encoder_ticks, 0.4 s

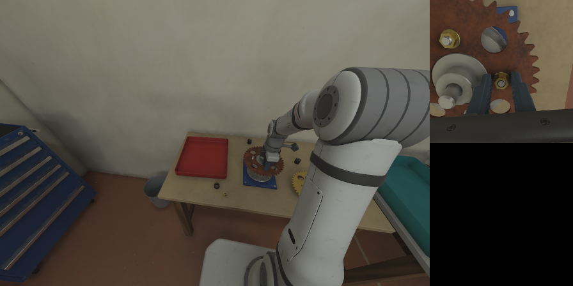R joints 0 16 120 0 44 87, 494 -2 145, 0 0 -100, -100 -6 0, 24. Torso joints 465. Base. Head 10 42. Camera 6 165 703, 73 13 -67, 18 -98 0
2051,2234,3410,2046,2546,3032,24,465,0,0,2048,2163,2526

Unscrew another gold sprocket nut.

2050,2233,3409,2045,2548,3528,24,465,0,0,2048,2161,2525
